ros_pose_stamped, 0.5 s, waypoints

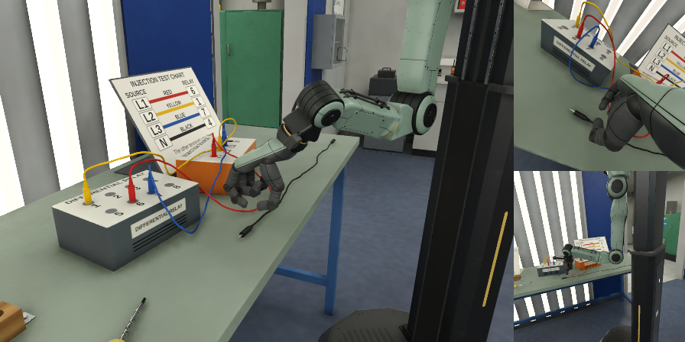R 502 159 43, 5 7 -100, 82 -57 0, 10, tips 22 36 129, 24 77 131, 8 52 89, -13 49 79. Base. Camera 584 905 400, -11 -93 -34, -99 12 0
pose: {position: {x: 0.5022, y: 0.1593, z: 0.0425}, orientation: {x: -0.884, y: -0.465, z: -0.038, w: 0.021}}
gripper: {position: 0.0098}
thumb: {thumb_x: 0.0222, thumb_y: 0.0359, thumb_z: 0.1287}
index: {index_x: 0.0238, index_y: 0.0774, index_z: 0.1307}
middle: {middle_x: 0.0083, middle_y: 0.0521, middle_z: 0.0890}
ring: {ring_x: -0.0133, ring_y: 0.0487, ring_z: 0.0795}
base: {forward: 0.0000, left: 0.0000, turn_left: 0.000}

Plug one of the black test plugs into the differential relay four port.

pose: {position: {x: 0.5153, y: 0.1775, z: 0.0103}, orientation: {x: -0.884, y: -0.466, z: -0.038, w: 0.022}}
gripper: {position: 0.0089}
index: {index_x: 0.0240, index_y: 0.0778, index_z: 0.1304}
middle: {middle_x: 0.0083, middle_y: 0.0521, middle_z: 0.0891}
ring: {ring_x: -0.0132, ring_y: 0.0489, ring_z: 0.0789}
